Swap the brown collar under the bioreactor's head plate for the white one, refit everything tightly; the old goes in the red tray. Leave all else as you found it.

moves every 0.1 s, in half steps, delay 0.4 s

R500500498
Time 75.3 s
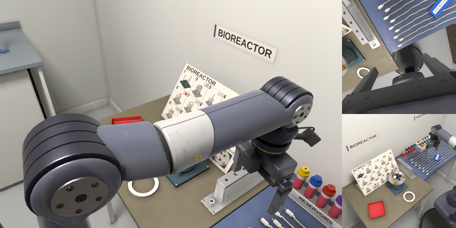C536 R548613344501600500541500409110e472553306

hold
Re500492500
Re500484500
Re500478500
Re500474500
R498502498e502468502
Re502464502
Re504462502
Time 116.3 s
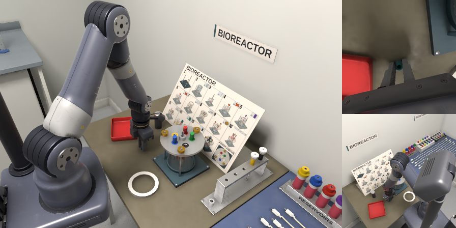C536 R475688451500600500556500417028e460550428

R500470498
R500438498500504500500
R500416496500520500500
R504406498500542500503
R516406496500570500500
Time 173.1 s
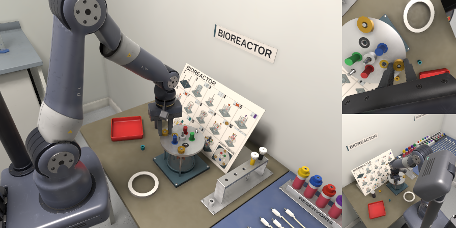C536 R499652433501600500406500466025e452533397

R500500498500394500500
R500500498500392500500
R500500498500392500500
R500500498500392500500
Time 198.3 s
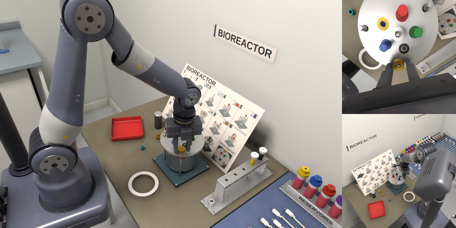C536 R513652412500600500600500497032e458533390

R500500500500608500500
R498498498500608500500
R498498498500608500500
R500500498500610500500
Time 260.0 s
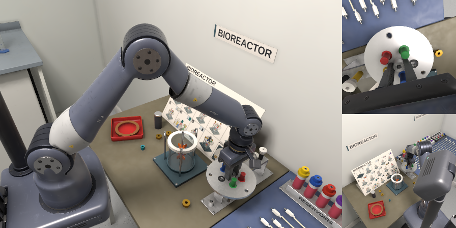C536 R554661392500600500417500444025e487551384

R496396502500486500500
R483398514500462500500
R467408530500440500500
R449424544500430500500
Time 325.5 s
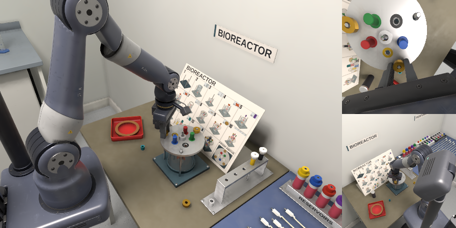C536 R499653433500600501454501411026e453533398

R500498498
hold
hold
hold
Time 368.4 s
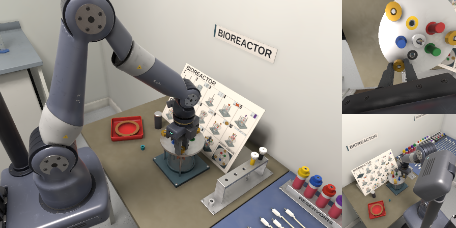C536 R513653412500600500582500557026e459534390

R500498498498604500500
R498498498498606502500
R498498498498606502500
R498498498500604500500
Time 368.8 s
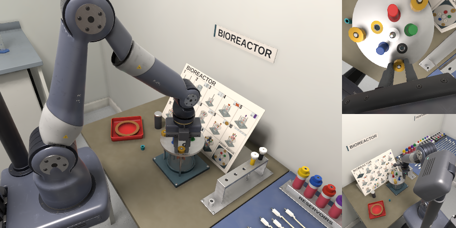C536 R513653412501600500598500483026e459534390

R498498498500606500500
R498498498500606500500
R498498498500604500500
R498498498498604500500
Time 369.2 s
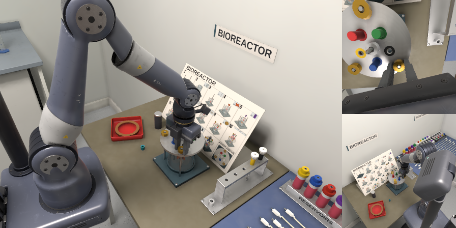C536 R513653412500600500565500424026e459534390

R498498498498604500500
R498498498498606500500
R498498498500606500500
R500498498500608500500
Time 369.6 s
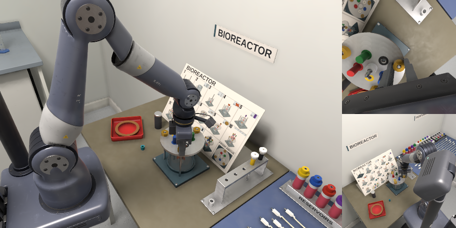C536 R513653412500600500483500401026e459534390

R500498496500606500500
R500498496500600500500
R498498498500564500500
R498498498498528500500
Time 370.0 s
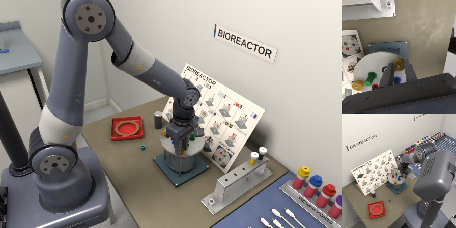C536 R513653412500600500419500442025e459534390

hold
hold
R498498498500538500500
R498498498500576500500
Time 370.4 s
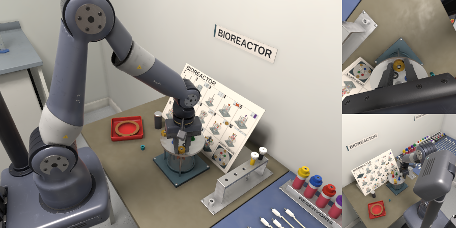C536 R513653412500600500401500485026e459534390

R500498498500590500500
R500498498500584500500
R500498498500554500500
hold
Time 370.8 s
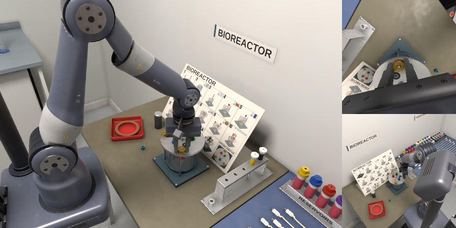C536 R513653412500600500400500504027e458534390

hold
R500498500
R500498500500504500510
R500498500500504500508
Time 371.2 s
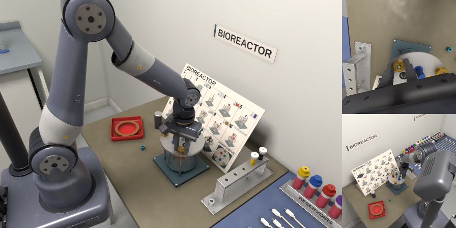C536 R513653412500600500413500549026e459534390

hold
hold
hold
hold
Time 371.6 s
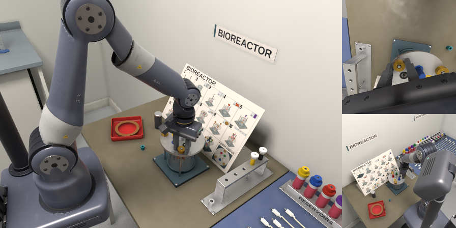C536 R513652412500600500413500550034e459534390

R498478498500490500500
R500460498502476500500
R502460502502444500500
R505472507500414500500
R510478515500398500500
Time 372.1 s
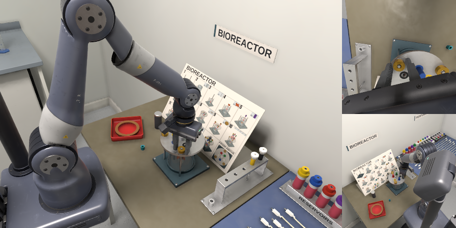C536 R513651412500600500412500548034e457533389

R512480521500394500500
R517482528500394500500
R518486534500396500500
R520490536502394502500
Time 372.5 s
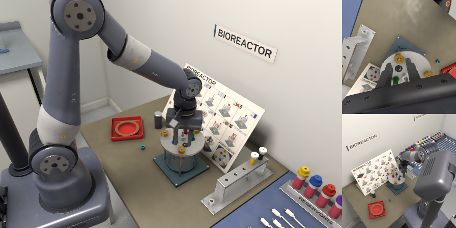C536 R514644413500600500400500503034e454532388

R522494536502394502500
R522496538500394500500
R522498538500394500500
R522500538502394500500
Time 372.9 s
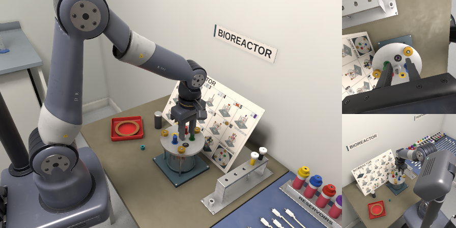C536 R518641420500600500428500431034e455533391

R522502536502394500500
R520506534502394500500
R518508532502394500500
R515512526500396500500
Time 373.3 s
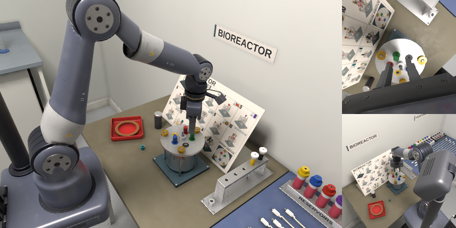C536 R524640429500600500508500400034e461536396

R510514519500396500500
R507520511502412500500
R502524504502436500500
R500516500500466500500
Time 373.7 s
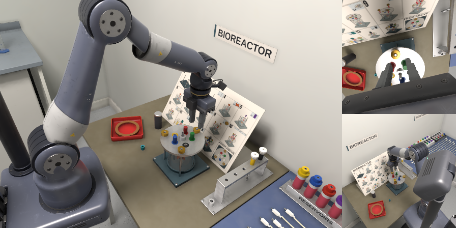C536 R527642436500600500570500429034e465538399

hold
hold
hold
R500516498
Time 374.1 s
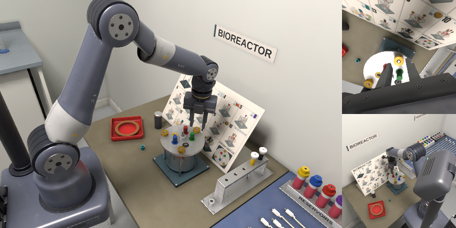C536 R529647438500600500598500478034e468541402

R500530498
R498528498
R498518498
hold
hold
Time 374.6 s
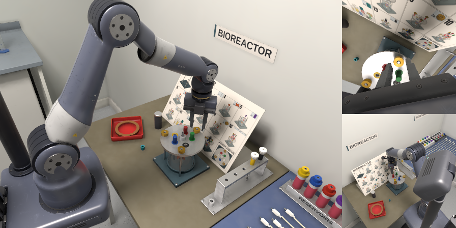C536 R529648438500600500598500480034e469542403

R500498498502500500466
hold
hold
hold
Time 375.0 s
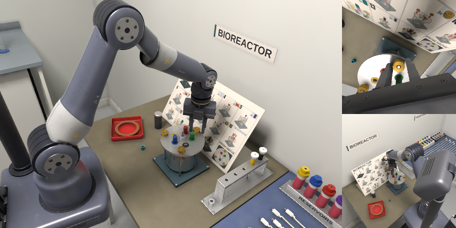C536 R529653438500600500598500480034e471543404

hold
hold
R500498498498546498500
R500498498498592498500
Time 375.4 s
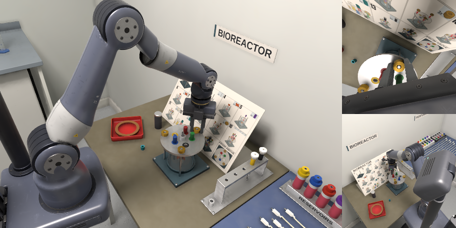C536 R529653438500600500598501480026e471543404

R500498498498610498500
R500498498500612498500
R500498498498614498500
R500498498498614500500
R500498498500612500500
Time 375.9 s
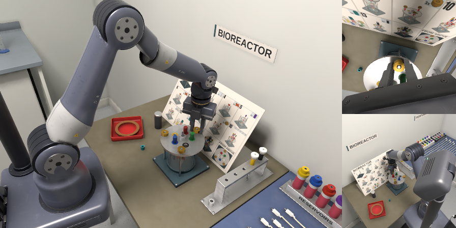C536 R529653438500600500581500441026e471543404

R500498498500614500500
R498498498500612500500
R498498498500614500500
R498498498500616500500
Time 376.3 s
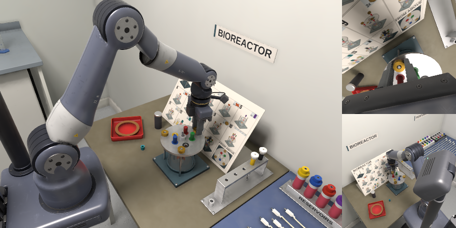C536 R529653438500600500522500402027e471543404

R500498500498608500500
R500500500498570500500
hold
hold
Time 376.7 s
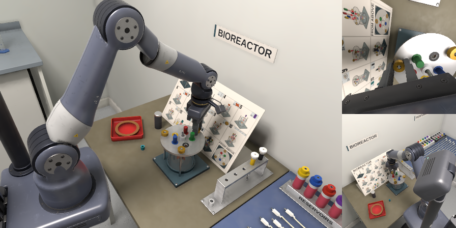C536 R529653438500600500443500418027e471543403

R500500500
R500500500500508498500
R500500500500538498500
R500500500500574500500
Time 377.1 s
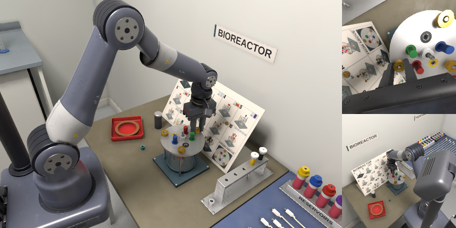C536 R529653438499600500410499456024e471543404

R500500500500590500500
R500498500500588498500
R500498500500556498500
R500498498500522500500
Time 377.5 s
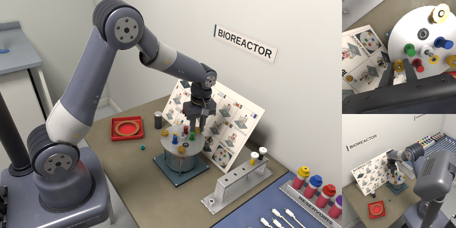C536 R529653438500600500402500480027e471543404

hold
hold
R500498498500500500510
R500498498500500500508
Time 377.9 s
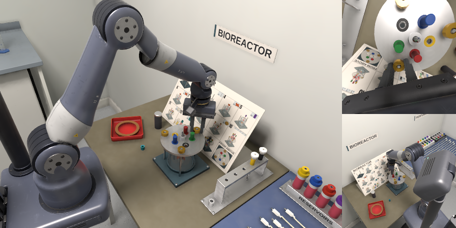C536 R529653438500600500402500521025e471543404

hold
R500500498
R500500498500492500500
R498500498500456500500
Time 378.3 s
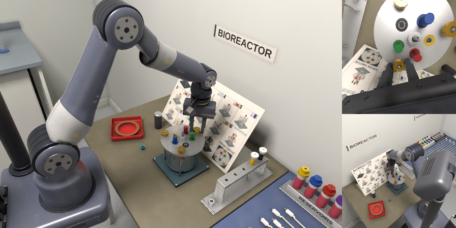C536 R529652438500600500402500522033e471543404

R498498498502418500500
R500498498502398500500
R500498498500396500500
R498500498500396500500
R498500498500396500500
